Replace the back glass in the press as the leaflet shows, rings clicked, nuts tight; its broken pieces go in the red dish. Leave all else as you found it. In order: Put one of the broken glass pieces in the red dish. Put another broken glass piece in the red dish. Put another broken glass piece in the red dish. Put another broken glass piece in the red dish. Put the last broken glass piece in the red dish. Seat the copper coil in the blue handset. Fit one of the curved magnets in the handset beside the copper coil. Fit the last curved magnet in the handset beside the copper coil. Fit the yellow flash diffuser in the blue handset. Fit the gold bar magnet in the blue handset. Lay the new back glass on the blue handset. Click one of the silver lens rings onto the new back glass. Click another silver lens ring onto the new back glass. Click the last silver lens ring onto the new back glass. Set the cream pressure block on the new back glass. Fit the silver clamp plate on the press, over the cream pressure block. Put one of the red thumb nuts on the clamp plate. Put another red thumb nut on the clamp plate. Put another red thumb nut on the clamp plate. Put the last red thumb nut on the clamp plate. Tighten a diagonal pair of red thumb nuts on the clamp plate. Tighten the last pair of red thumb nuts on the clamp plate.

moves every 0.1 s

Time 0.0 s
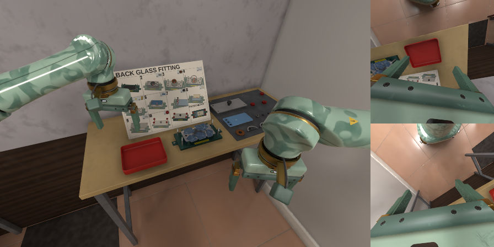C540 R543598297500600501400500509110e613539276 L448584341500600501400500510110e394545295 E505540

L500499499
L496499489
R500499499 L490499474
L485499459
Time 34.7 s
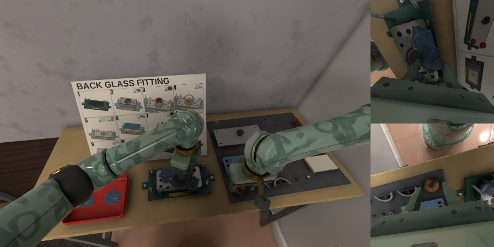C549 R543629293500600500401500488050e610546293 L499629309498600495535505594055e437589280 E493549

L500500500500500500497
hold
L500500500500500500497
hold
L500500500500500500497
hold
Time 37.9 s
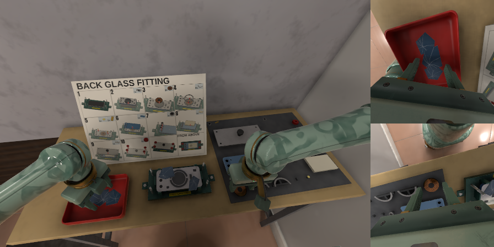C549 R543629293500600500401500488050e611546293 L434631289498600495534505594060e382587242 E493549

L516465506499494500500
L529465512499490500484
L542475517499487501500
L550488520498485500495e534496549
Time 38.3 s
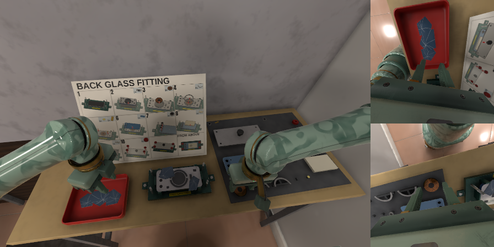C549 R543629293500600500401500488050e611546293 L446618294498600495520506598033e386579260 E493549

L554496521499484500500e541500544
L554499521499484500500e544500539
L553501521499485500500e545501532
L550504519500487499500e544503524
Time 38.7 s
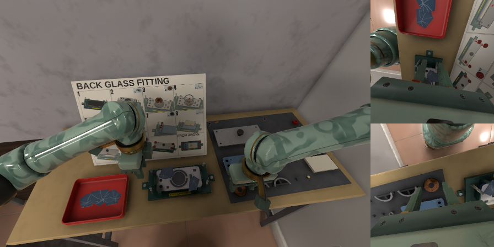C549 R543629293500600500401500488050e610546293 L469617304499600492496508600028e405579278 E493549

L542510516500489499500e538509513
L532516512500491499500
L519520507501494499500
L508520502501497499500
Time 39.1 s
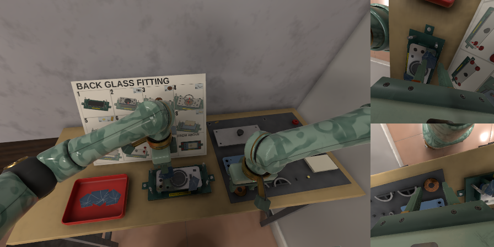C549 R543629292500600500401500488050e610546293 L483623309501600492483508598028e419583281 E493549

L503516500
L501510500
L500505500
L501502499500499500500
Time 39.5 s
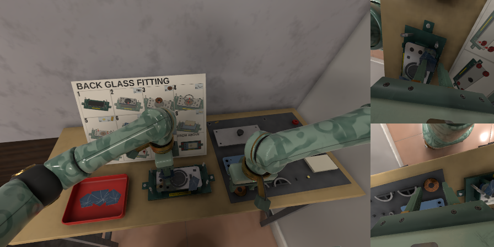C549 R543629293500600500401500488050e610546293 L484628309501600492482508598028e420586279 E493549

L505501500
L510501501
L513501502
L513501502e514504501
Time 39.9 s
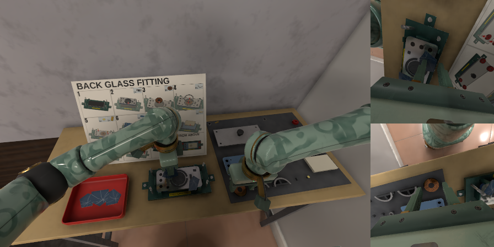C549 R543629293500600500401500488050e610546293 L487628310501600492481509598028e424586281 E493549

L512501502
L512501502
L508501501
hold
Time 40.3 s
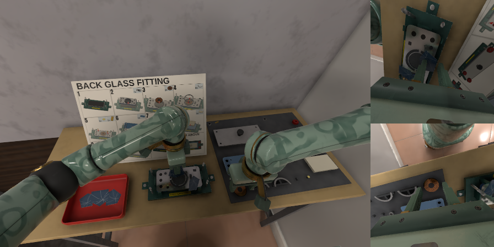C549 R543629292500600500401500488050e610546293 L492628311501600491482509598028e429586281 E493549

L500495500
L499490499501500500519
L498490494502500500500
L496493488503500500500
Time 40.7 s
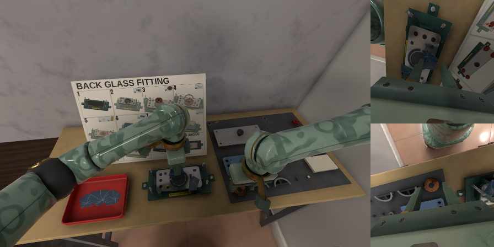C549 R543629292500600500401500488050e610546293 L492625310501600493481507598047e427584282 E493549

L497496491
L499499497
hold
hold
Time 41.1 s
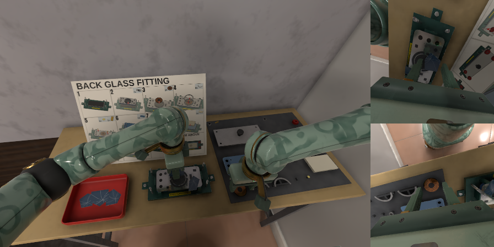C549 R543629292500600500401500488050e610546293 L491624308501600495481505598047e425584282 E493549

hold
hold
hold
L501506500
L501511499501501501500
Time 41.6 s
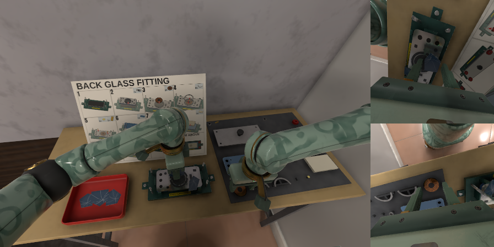C549 R543629292500600500401500488050e611546293 L491626308501600495482505598047e426585281 E493549

L501510499
L501506500500500500500
L500503500
hold
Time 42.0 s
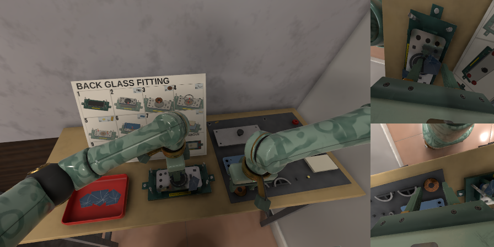C549 R543629292500600500401500488050e611546293 L492629308501600495482505598047e427587280 E493549

hold
L500500499500500500497
hold
L500500500500500500497
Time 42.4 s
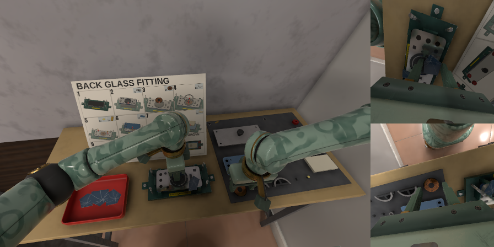C549 R543629293500600500401500488050e610546293 L492629308501600495482505598044e426587280 E493549

hold
L500500500500500500497
hold
L500500500501500500497
hold
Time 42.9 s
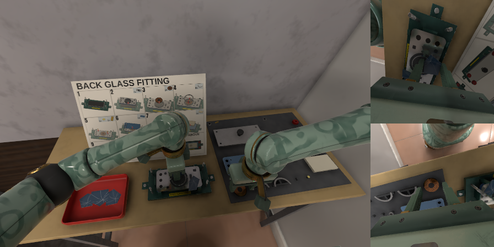C549 R543629292500600500401500488050e611546293 L492629308501600495482505598041e426587280 E493549

hold
L497486498500500500497
L491472496e488483509
L474471491e473482505
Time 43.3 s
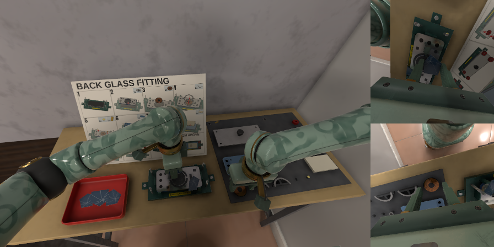C549 R543629293500600500401500488050e610546293 L488621306501600496482504598041e424584282 E493549

L458477486e457484497
L448486482e449489485
L445495480e449494475
L443499479e449496468
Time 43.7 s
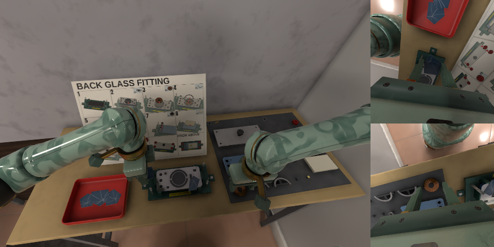C549 R543629293500600500401500488050e611546293 L469616300501600496482504598041e402579276 E493549

L444501479e453496463
L447507481e459499457
L451515482e466503454
L464525487e480509460
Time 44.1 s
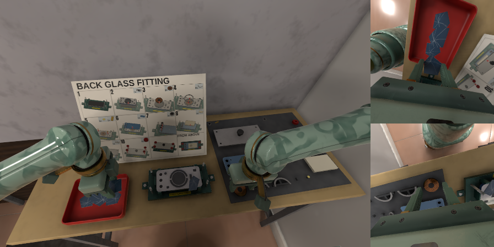C549 R543629293500600500401500488050e611546293 L445620291501600496482504598041e384579257 E493549

L479531492e493514469
L490529496e501515479
L496522498
L499512499
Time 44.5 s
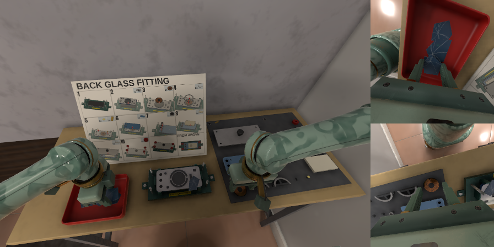C549 R543629293500600500401500488050e611546293 L439633289501600495482505598041e383585247 E493549

L500504500500500501511
hold
hold
hold
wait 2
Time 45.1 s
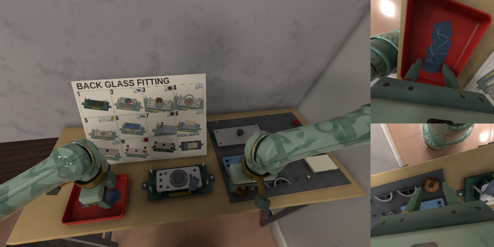C549 R543629293500600500401500488050e611546293 L439633289500600495482505598052e383586247 E493549

L501485500
L505470500501500500492
L518465501
L532466502501500500492
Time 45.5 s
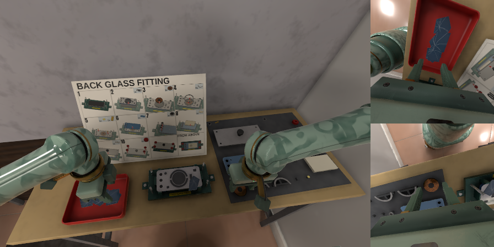C549 R543629293500600500401500488050e611546293 L445621290500600497482503598035e383580254 E493549

L545476504502501500500
L554489504503501500492e539502543
L558496504503501500500e547506540
L558499503503501500500e550504535
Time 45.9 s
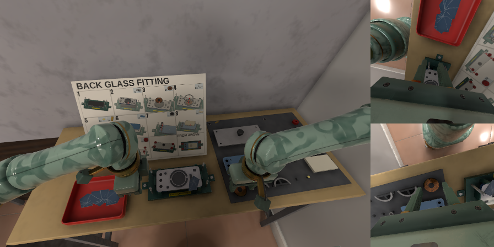C549 R543629292500600500401500488050e610546293 L469616292499600501484499599028e398579272 E493549

L558500504503501500500e553502531
L558500504503501500500e554502525
L556501503503501500500e553503518
L553504503503500500500e551505511
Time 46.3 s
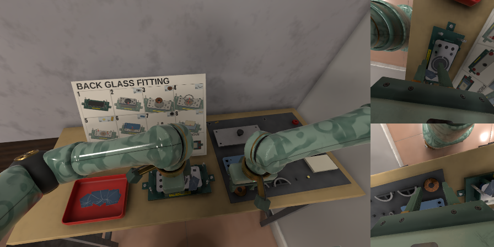C549 R543629293500600500401500488050e610546293 L491617293498600505485495599028e422580284 E493549

L544510503503500499500e543511501
L533516502e532516493
L520519501501501499500e519518488
L509520500e508518486
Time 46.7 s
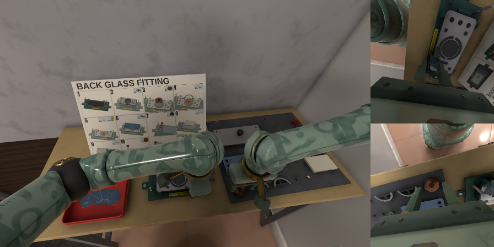C549 R543629293500600500401500488050e610546293 L506624294498600507486493599028e437585283 E493549

L502516500501500499500e502515488
L500511500
hold
L499502499
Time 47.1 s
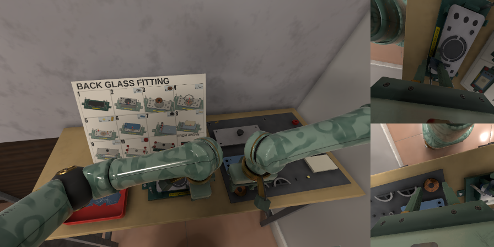C549 R543629293500600500401500488050e610546293 L507628294498600508485492599028e438590279 E493549

L494501499
L489501498
L487501498
L487501498
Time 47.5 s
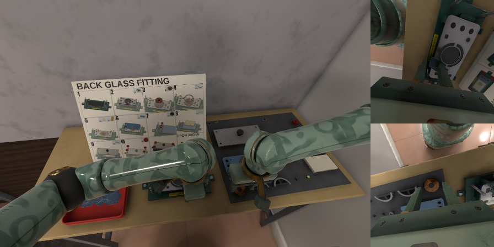C549 R543629293500600500401500488050e611546293 L503628294499600508486492599028e434590279 E493549

L488501498
L487501497
L487501497
L489501498
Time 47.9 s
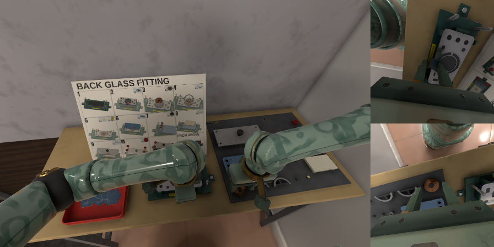C549 R543629293500600500401500488050e611546293 L497628293499600508486492599028e428589279 E493549

L493501499
L497500499
L499495500
L500489501500500500524e501494505
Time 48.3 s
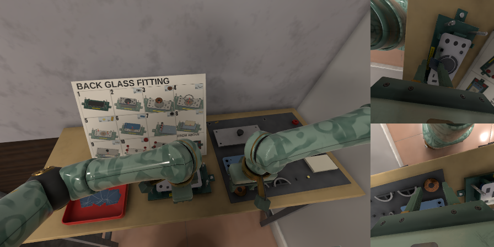C549 R543629293500600500401500488050e610546293 L496627293499600508486492599028e427589279 E493549

L500490507498500500500e502495505
L500494512497500500500
L500497509
hold
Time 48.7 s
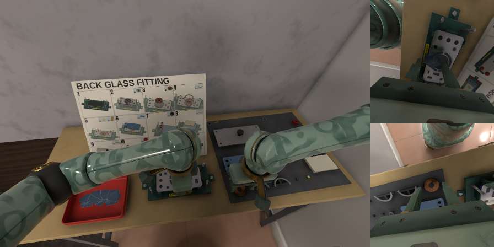C549 R543629292500600500401500488050e610546293 L496624296499600505486495599052e427587280 E493549

hold
hold
hold
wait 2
L500506500500501499500
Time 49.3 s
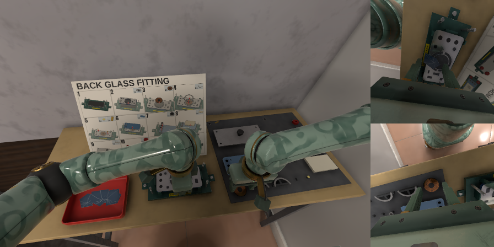C549 R543629293500600500401500488050e610546293 L496624296499600505486495599052e427587281 E493549

L500512500500502499500
L499511500
L499506500
L500503499
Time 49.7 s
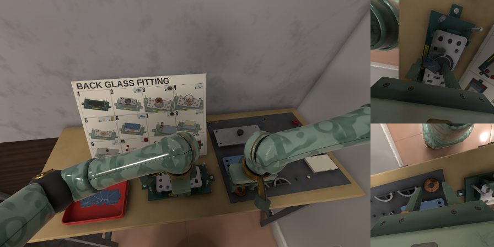C549 R543629293500600500401500488050e610546293 L496629296500600505487495599052e427590278 E493549

hold
L500500500
L500500500500500500497
L500500500499500500497
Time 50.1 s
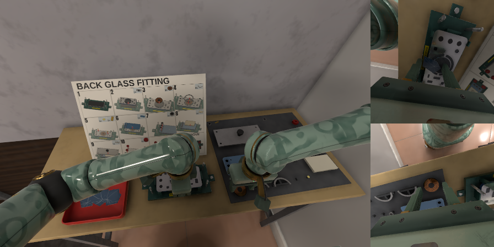C549 R543629293500600500401500488050e610546293 L496629297500600505487495599049e427590278 E493549

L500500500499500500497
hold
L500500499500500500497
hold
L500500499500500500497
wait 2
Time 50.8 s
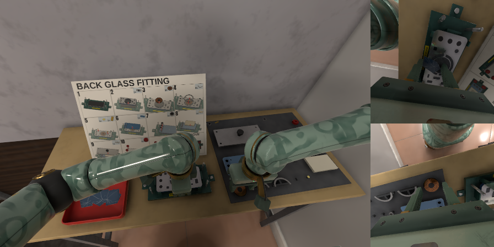C549 R543629293500600500401500488050e610546293 L496629296499600505487495599045e427590278 E493549

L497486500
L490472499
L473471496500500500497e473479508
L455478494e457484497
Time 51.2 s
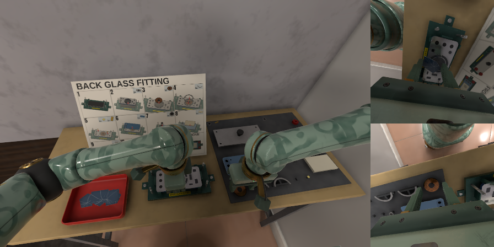C549 R543629293500600500401500488050e610546293 L490620296499600505487495599046e420583281 E493549

L445487493e448490485
L440495492e445495474
L439499491e446497466
L439500491e449496460
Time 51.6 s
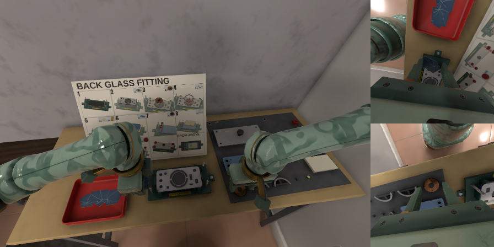C549 R543629292500600500401500488050e611546293 L465616293500600505487495599046e397581271 E493549

L438500491e452493454
L439502492e456490450
L443508492e464491448
L447515492e472492449
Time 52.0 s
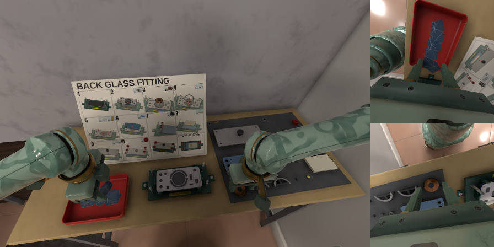C549 R543629293500600500401500488050e611546293 L438618289500600505487495599045e378578249 E493549

L461524494
L477530497
L489528499
L496522499501500501500
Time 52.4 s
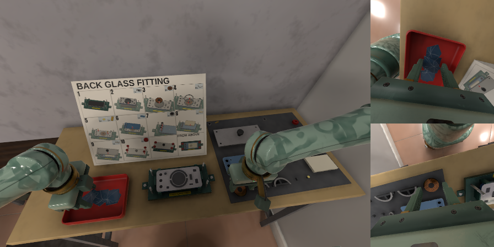C549 R543629293500600500401500488050e611546293 L427628288500600504487496599045e374578235 E493549

L500513499
L501503499501500500511
L500500499500500500500
L500500500
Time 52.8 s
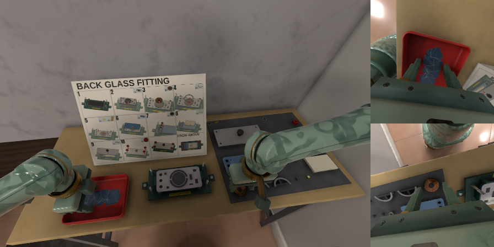C549 R543629293500600500401500488050e611546293 L426633287499600505487495599056e375580234 E493549

hold
hold
hold
R501490502500486500500
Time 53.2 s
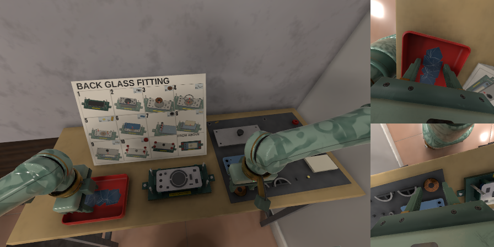C549 R543629293500600500401500485050e611546293 L426633287499600505487495599056e375580234 E493549

R502483504500471501500
R503495504500467501500
R503510502500469500500
R501510502500480500500
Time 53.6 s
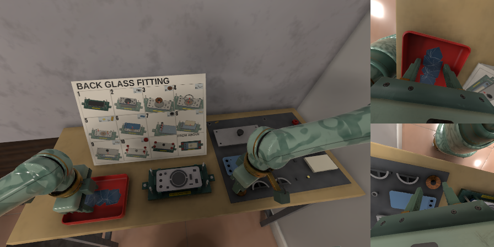C549 R544628294500600500419499442050e612545292 L426633287499600505487495599056e375580234 E493549

R500503500
hold
L500499499
hold
R500500500
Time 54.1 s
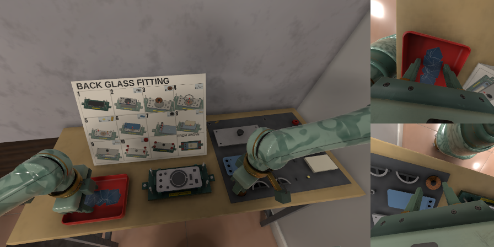C549 R544628294499600500420499440050e612545292 L426633287499600505487495599056e375580234 E493549

hold
hold
R500508498 L500487500
R499516496 L500473500500497500500
R499514496 L500464500499486500500
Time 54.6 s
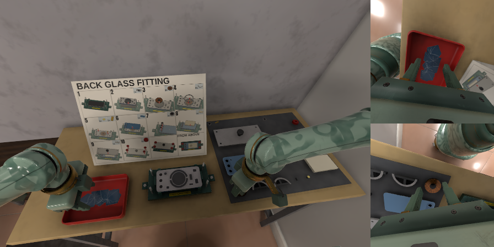C549 R544633293500600500420499440050e611548292 L426625287499600505483495598056e373577236 E493549

R500507498 L499460500498475500500
L495461500498470499500
R500500500500500500495 L489465499498468499500
L481475499497470499500
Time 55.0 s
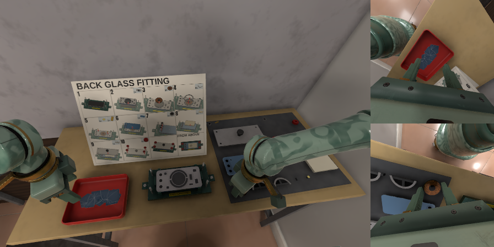C549 R544634293499600500420499440045e611549292 L424611287499600503446497584056e369566240 E493549

R500500499 L474486499498473499500
L475494499499480499500
L480498499499487499500
L489499500499494500500
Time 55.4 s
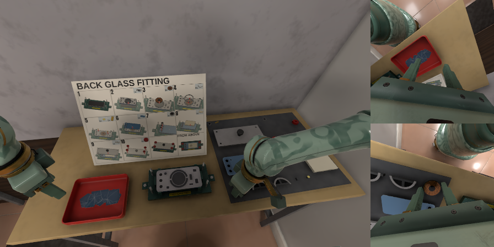C549 R544634293499600500420499440045e611549292 L414607287500600500422500563056e365557234 E493549

hold
hold
hold
R500499500500500500497
hold
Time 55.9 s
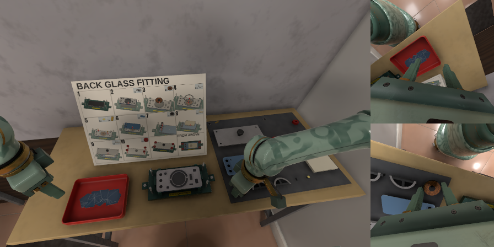C549 R544634293499600500420499440043e611549292 L413607287500600500422500562056e365557233 E493549

R500500500500500500497
hold
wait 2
R498483500500496500500
R493467500500490500500
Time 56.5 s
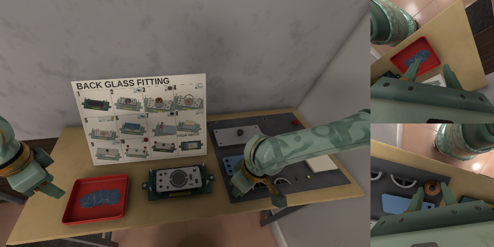C549 R543631293499600500421499438043e611547292 L413607287500600499422500562056e365557233 E493549

R477462503500482500500
R459464506500474500500
R446477509500468499500 L499500500
R440491510500464499500
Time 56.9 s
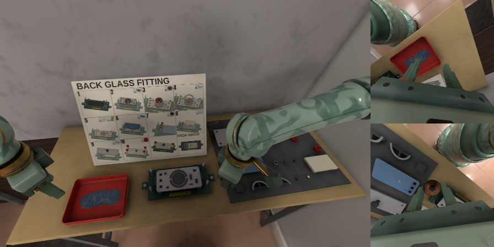C549 R528617296500600500449500414043e596539303 L413607287500600500422500562056e365557233 E493549

R437498510500464500500
R439501509500467501500
R447506508500472501500
R458512507500479501500
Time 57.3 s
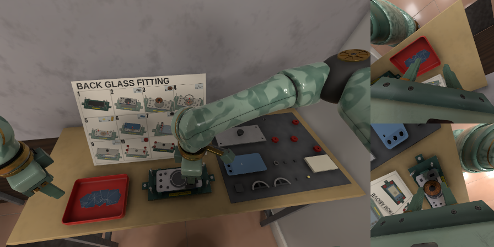C549 R504617299501600500493500400043e570542312 L413607287500600499422500562056e365557233 E493549

R474519504500486501500
R489521503501492501500
R497514502
hold
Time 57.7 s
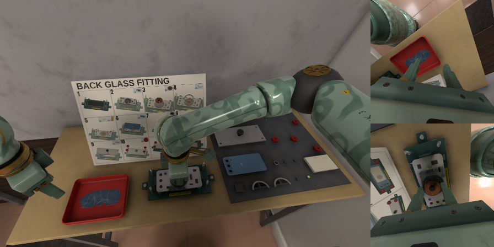C549 R494625301501600500512500401043e563548312 L413607287500600500422500562056e365557233 E493549

R500500499500500501500
hold
R501500500
hold
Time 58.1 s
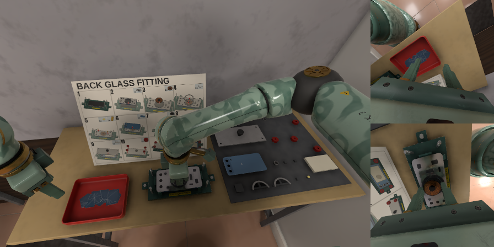C549 R494625301500600500512500401043e563549312 L413607287500600500422500562056e365557233 E493549

hold
hold
R500505498500500500492
R499509497
